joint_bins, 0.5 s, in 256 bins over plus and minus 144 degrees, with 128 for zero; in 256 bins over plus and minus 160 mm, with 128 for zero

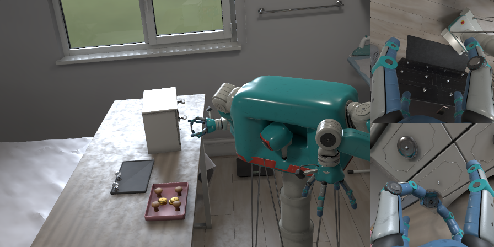R joints -27 -2 121 75 113 -82 85, -196 -651 89, 64 -77 0, -7 -6 -100, 30, tips 0 -23 112, 75 0 122, 0 20 110, -75 0 122. L joints 67 65 -41 125 -80 109 -16, 372 256 273, -1 2 -100, 0 -100 -2, 126, tips 0 73 123, 73 0 123, 0 -73 123, -73 0 123. Torso joints 519. Base. Camera 1484 622 1065, -72 -56 -41, -57 81 -11

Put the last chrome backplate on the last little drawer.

129 130 127 128 126 132 128 31 128 128 127 128 128 128 128 128 128 128 128 128 128 128 128 128 128 128 128 255 128 128 128 128 128 128 128 128 128 128 128 128 128 128 128 128
